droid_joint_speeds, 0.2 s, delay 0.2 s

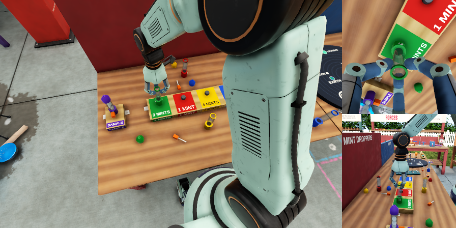R joints -19 23 105 -4 46 -157, 446 155 142, 0 -1 -100, -100 3 0, 20, tips 0 -19 146, 16 9 146, -16 8 146. Torso joints 292. Base. Head -14 62. Camera 34 195 685, 45 -11 -88, -24 -97 0

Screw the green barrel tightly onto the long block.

[0.00, 0.00, 0.00, 0.01, 0.00, -0.03, 0.73, 0.000, -0.034, 0.001, 0.027, 0.011, 0.001, -0.031, 0.020, 0.002, 0.000, 0.000, 0.000, 0.00, 0.00, 0.00]
